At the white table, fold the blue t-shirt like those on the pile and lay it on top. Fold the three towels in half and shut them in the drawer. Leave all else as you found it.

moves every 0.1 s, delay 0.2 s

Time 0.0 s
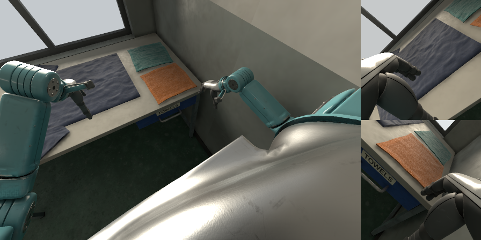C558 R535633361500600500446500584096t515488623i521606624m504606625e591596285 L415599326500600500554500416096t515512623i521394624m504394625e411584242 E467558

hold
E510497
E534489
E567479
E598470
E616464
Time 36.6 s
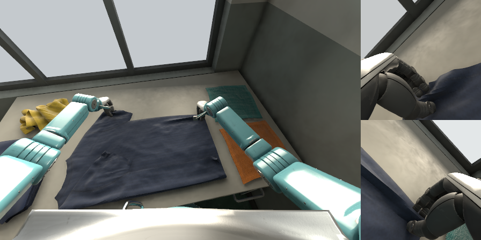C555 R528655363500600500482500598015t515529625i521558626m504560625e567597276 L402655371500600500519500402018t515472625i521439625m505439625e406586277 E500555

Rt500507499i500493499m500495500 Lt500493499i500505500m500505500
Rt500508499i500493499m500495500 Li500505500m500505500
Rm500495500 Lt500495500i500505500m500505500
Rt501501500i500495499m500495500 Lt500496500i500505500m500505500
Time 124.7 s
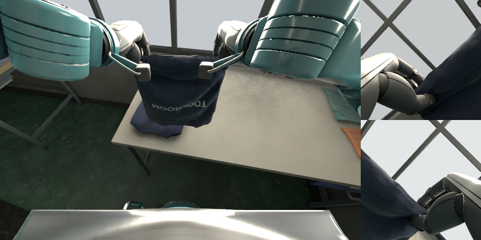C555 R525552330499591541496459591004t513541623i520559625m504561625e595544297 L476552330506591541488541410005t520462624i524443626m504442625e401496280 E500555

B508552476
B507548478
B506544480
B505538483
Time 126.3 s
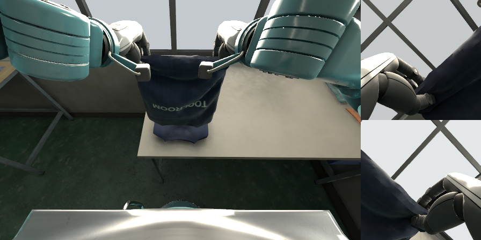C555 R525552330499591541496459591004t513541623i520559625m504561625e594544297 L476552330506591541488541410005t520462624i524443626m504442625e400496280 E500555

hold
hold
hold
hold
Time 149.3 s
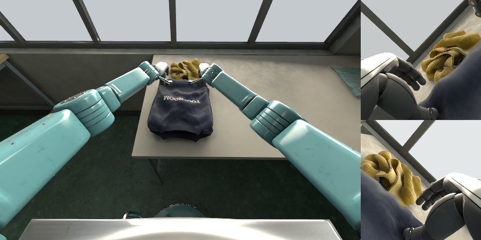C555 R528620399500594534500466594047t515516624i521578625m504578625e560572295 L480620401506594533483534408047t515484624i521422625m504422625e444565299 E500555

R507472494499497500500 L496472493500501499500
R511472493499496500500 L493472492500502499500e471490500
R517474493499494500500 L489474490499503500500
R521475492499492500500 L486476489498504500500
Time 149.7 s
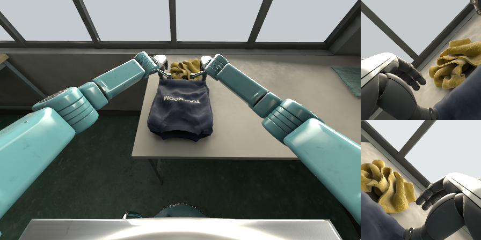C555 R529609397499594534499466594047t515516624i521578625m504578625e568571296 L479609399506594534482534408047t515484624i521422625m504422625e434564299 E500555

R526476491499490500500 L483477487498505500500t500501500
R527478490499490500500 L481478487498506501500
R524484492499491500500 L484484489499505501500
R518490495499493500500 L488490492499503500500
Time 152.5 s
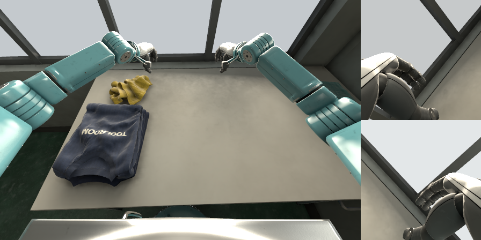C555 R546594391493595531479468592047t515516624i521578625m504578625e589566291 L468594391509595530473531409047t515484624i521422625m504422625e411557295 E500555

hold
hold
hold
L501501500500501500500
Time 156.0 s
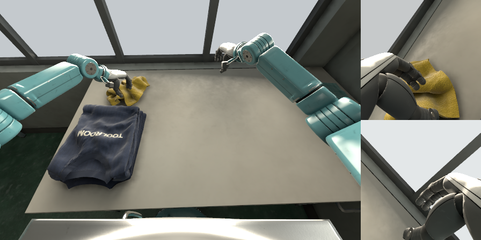C555 R546594391493595531479468592047t515516624i521578625m504578625e591566291 L433619375500600500462500408047t515484624i521422625m504421625e397560286 E500555

L502519498500494500500t500499500i500501500m500501500
L501519499500496500500t500503500m500501500
L501520499500497500500t499508501
L500515500
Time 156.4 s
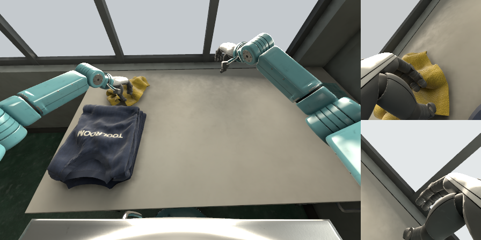C555 R546594391493595531479468592047t515516624i521578625m504578625e591566291 L433627374500600500472500404032t516474623i521429625m504426625e398564286 E500555

L500510500
L500505500
hold
hold
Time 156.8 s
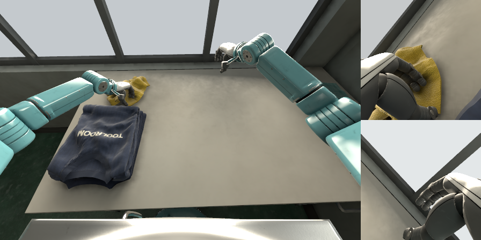C555 R546594391493595531479468592047t515516624i521578625m504578625e591566291 L434633373500600500475500403042t515481624i521425625m504425625e400567286 E500555

hold
L499501500
L499502500
L500502500
L501503500
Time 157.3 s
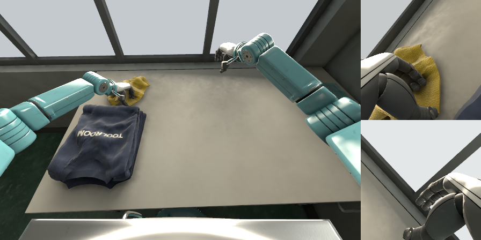C555 R546594391493595531479468592047t515516624i521578625m504578625e591566291 L434634373500600500474500403042t515482624i521425625m504425625e400567286 E500555

L500504500
hold
L500502500
L500503500m500499501
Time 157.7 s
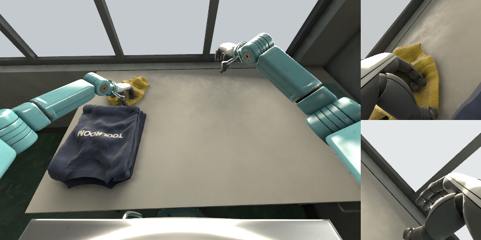C555 R546594391493595531479468592047t515516624i521578625m504578625e591566292 L434635374500600500474500403042t515482624i521425625m504425625e401568286 E500555

hold
L500503499
L500504499
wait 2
Lt500495500i500504500m500505500
hold
Li500504500
L499504499t500496500i500504500m500505500
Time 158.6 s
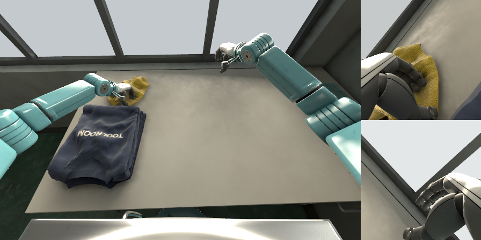C555 R546594391493595531479468592047t515516624i521578625m504578625e591566292 L434635374500600501474501403038t515480624i521427625m504427625e401568286 E500555

Li500504500
Lt500497500i500504500m500504500
Lt500496500i500504500m500504500
Li500504500m500504500
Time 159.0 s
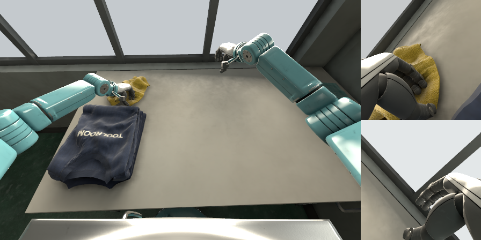C555 R546594391493595531479468592047t515516624i521578625m504578625e591566292 L434635374500600501474501403029t515476624i521431625m504433625e401568286 E500555

Lt500496500i500504500m500504500
Lt500496500i500504500m500504500
Lt500496500i500504500m500504500
Lt500496500i500504500m500504500
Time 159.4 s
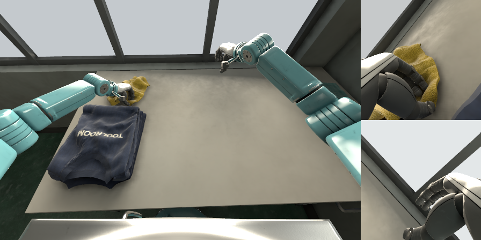C555 R546594391493595531479468592047t515516624i521578625m504578625e591566292 L434635374501600501474501403021t515472624i521435625m504437625e401568286 E500555

L500505499t500496500i500504500m500504500
Lt500496500i500504500m500504500
Lt500496500i500504500m500504500
L499504498t500496500i500504500m500504501
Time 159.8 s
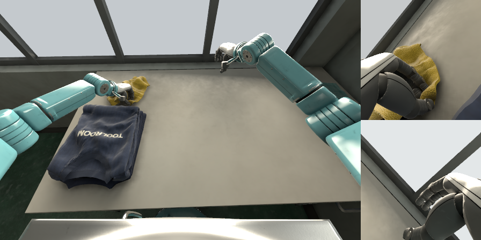C555 R546594391493595531479468592047t515516624i521578625m504578625e591566292 L434635374501600501475501403012t515467624i521439625m504442625e401568286 E500555

Lt500496500i500504500m500504501
Lt500495500i500504500m500504500
Lt500494500i500505500m500505500
Lt500493500i500505500m500503500
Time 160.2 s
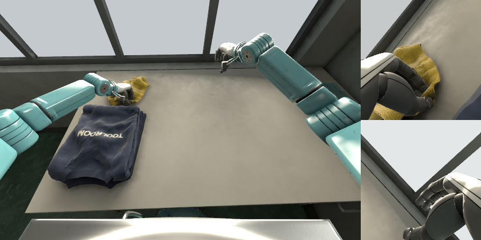C555 R546594391493595531479468592047t515516624i521578625m504578625e591566292 L434635374501600501474501403005t515465625i521443625m504446626e401568286 E500555

Lt500497499i500506499m500501499
Li500508499
Lt501491497i499505498m500504498
Lt501483495i499509497m500506498
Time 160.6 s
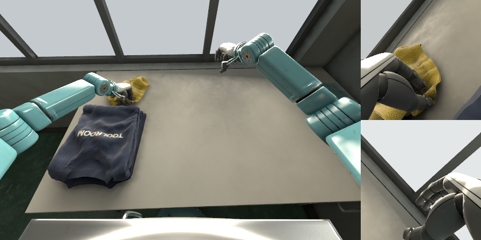C555 R546594391493595531479468592047t515516624i521578625m504578625e591566292 L434635374500600501474501403004t515465626i522446626m504446626e401568286 E500555

L500504498t502475492i498512495m501508497
Lt503473490i498514493m501509496
hold
hold
Li500515494
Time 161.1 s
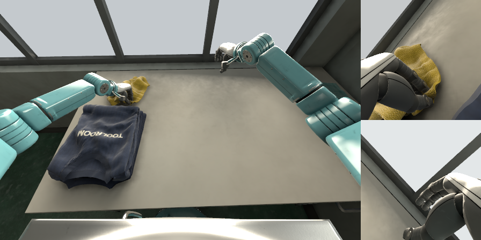C555 R546594391493595531479468592047t515516624i521578625m504578625e591566292 L434635374500600501474501403002t514463626i521447626m504446626e401568286 E500555

L499504499
hold
hold
L499505499
hold
L499504499
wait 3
R502500496500498500500 L502495500500499500500
R505500492501496500500 L505485502502499500500
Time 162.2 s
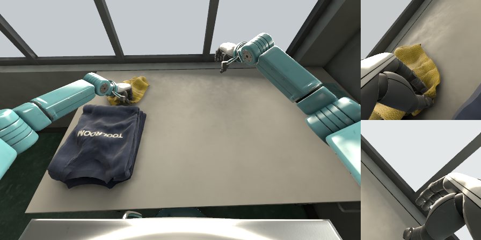C555 R546594391493595531479468592047t515516624i521578625m504578625e591566292 L434635374500600501474501403002t514463625i519446626m504446626e401568286 E500555

R508500487502494501500 L510473504504500499500
R511501483502493501500 L514466505505500499500
R512501482502492501500 L519465506506500499500
R513501482503491501500 L523468506505500499500
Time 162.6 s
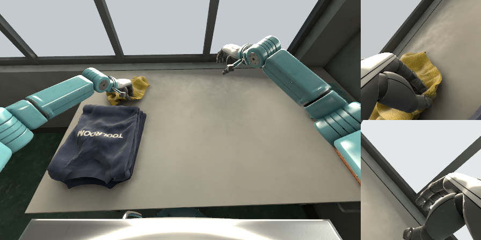C555 R548594387490594532473466590047t515516624i521578625m504578625e595567289 L437627375501600504475505403002t514463625i519446626m504446626e399566285 E500555

R514501482503491501500 L526470507505500498500
R515502482503490501500 L529471507505500498500
R515502482503490502500 L530472507505500499500
R515503482502490502500 L531473506505500499500e512492511
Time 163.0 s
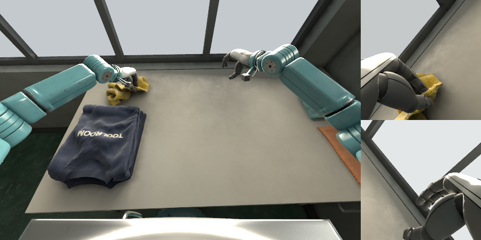C555 R554594379485592535462462584047t515516624i521578625m504578625e605567281 L447613378503599512475513404002t514463625i519446626m504446626e400563287 E500555

R514502482502490502500 L532474505504500499500
R513502481503490502500 L531472505504500499500
R511502482503490502500 L529471504505500499500
R510503482502490502500 L528471502505500499500
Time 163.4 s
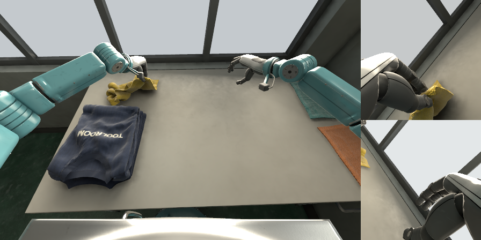C555 R559595371477590536451457576047t515516624i521578625m504578625e614566273 L460602381504598519476519405002t514463625i519446626m504446626e405560291 E500555

R509502482502490502500 L528470500504501499500
R509502482503490503500 L527468498504501498500
R509503482502490503500 L528467496504501499500
R509503481502490502500 L528467494503501499500e512486509
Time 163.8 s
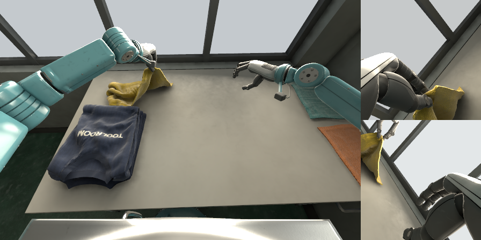C555 R564595364469588536442453567047t515516624i521578625m504578625e620565266 L473589382506597525475526407002t514463625i519446626m504446626e411557295 E500555

R509502482502490502500 L527467491503501499500e511485508
R507503482502490503500 L526467489504501499500e511487507
R506503483502491503500 L523467488504501499500e510487506
R506503483502491502500 L521468487503501499500
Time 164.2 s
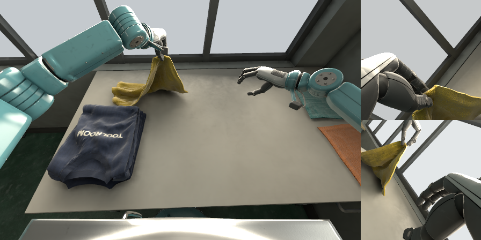C555 R567596355461586534435448556047t515516624i521578625m504578625e622567260 L484574378508595530475531408002t514463625i519446626m504446626e416552299 E500555

R505503484502491502500 L517469486503501499500
R503503484501491503500 L513471485503501499500
R502503484501491503500 L510472482503501499500
R502503485501492503500 L509473479503502499500
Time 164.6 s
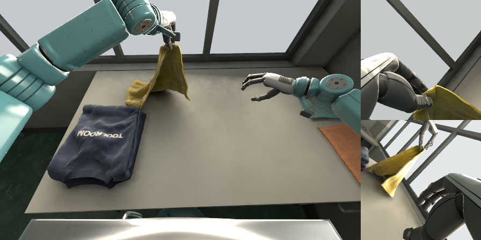C555 R569597348453583531430444545047t515516624i521578625m504578625e623570256 L493560373510593535474536411002t514463625i519446626m504446626e419547301 E500555

R501503485501492502500e502500496 L509473475503502499500
R500503485501492502500e501500496 L509473472503501499500
R500503485501492503500e500502497 L508474469502501499500
R499503486501492503500 L508475466502502499500
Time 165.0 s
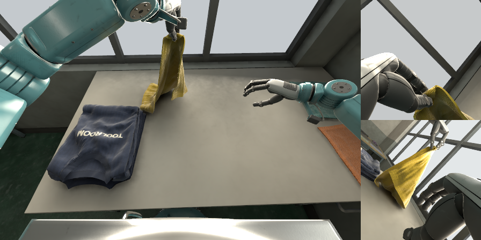C555 R569598341447581526428441535047t515516624i521578625m504578625e623571253 L497548363512591539473541413002t514462625i519446626m504446626e419542301 E500555

R498504487501492502500 L507476463502502499500e499486500
R498503487501493502500 L506477463502502499500e501484500
R498502489501494502500 L504482469502501500500
R499501493500496502500 L503489478
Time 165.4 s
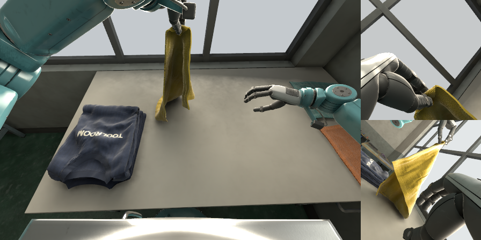C555 R569600335441578521426437526047t515516624i521578625m504578625e623572252 L500538348515589542471545415002t514462625i519446626m504446626e419537301 E500555

R499501498 L501494489
hold
hold
R500500500
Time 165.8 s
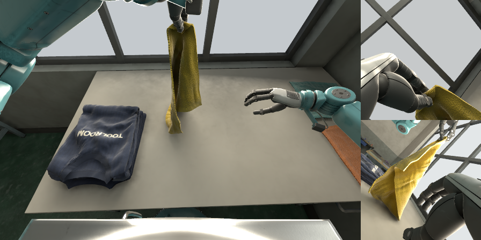C555 R568600333438577519427436522047t515516624i521578625m504578625e623573252 L501533341515589543471546416002t514462625i519445626m504446626e420533302 E500555

hold
hold
R500500499
hold
